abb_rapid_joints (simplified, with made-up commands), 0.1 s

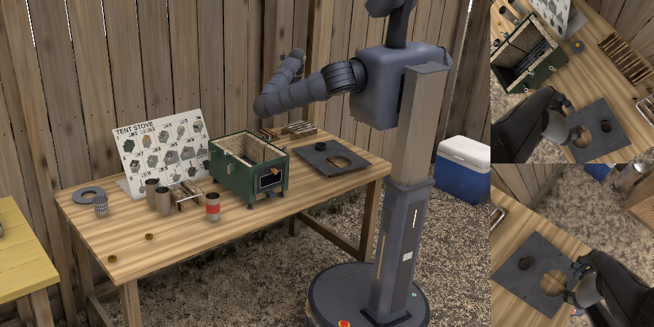R joints 63 55 -82 125 66 -84 157, 409 -163 949, 2 62 -78, 7 -78 -62, 32, tips 15 23 124, 21 71 125, 4 70 125, -12 71 122, -27 73 110. L joints 54 28 -50 107 59 -113 155, 507 93 1026, 11 -61 -79, 3 -79 61, 20, tips 15 -23 124, 15 -73 126, 6 -44 74, -10 -40 66, -21 -39 59. Torso joints 780. Base. Camera -1290 1305 1836, 78 -42 -46, -47 -88 1
T_ROB_R: MoveAbsJ [62.8,55.4,-81.9,125.2,66.2,-84.2,156.9], v10, fine, tool0;
T_ROB_R: g_MoveTo 32.2;
T_ROB_R: Set_thumb [15.1,23.2,124.1];
T_ROB_R: Set_index [21.2,70.7,125.4];
T_ROB_R: Set_middle [3.8,70.2,125.1];
T_ROB_R: Set_ring [-12.2,70.7,121.6];
T_ROB_R: Set_little [-27.0,73.4,109.6];
T_ROB_L: MoveAbsJ [54.1,28.1,-50.5,106.5,59.4,-113.4,154.5], v10, fine, tool0;
T_ROB_L: g_MoveTo 19.9;
T_ROB_L: Set_thumb [15.0,-23.5,124.2];
T_ROB_L: Set_index [15.4,-72.9,126.1];
T_ROB_L: Set_middle [5.9,-43.9,74.2];
T_ROB_L: Set_ring [-9.8,-40.3,65.5];
T_ROB_L: Set_little [-21.3,-38.9,59.2];
Set_torso [779.8];
Set_base [0.0,0.0,0.0];

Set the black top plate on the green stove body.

T_ROB_R: MoveAbsJ [62.8,55.1,-81.9,125.3,66.0,-84.5,157.4], v150, fine, tool0;
T_ROB_R: g_MoveTo 32.0;
T_ROB_R: Set_thumb [14.5,23.3,124.1];
T_ROB_R: Set_index [21.2,70.7,125.3];
T_ROB_R: Set_middle [3.8,69.9,125.6];
T_ROB_R: Set_little [-27.1,73.2,109.6];
T_ROB_L: MoveAbsJ [53.8,28.6,-50.3,107.1,59.5,-113.3,154.5], v200, fine, tool0;
T_ROB_L: g_MoveTo 19.8;
T_ROB_L: Set_thumb [14.9,-23.7,124.2];
T_ROB_L: Set_index [15.2,-73.0,126.1];
T_ROB_L: Set_middle [5.9,-43.9,74.3];
T_ROB_L: Set_ring [-9.9,-40.2,65.2];
T_ROB_L: Set_little [-20.6,-38.8,59.3];
Set_base [13.0,-0.3,-2.4];
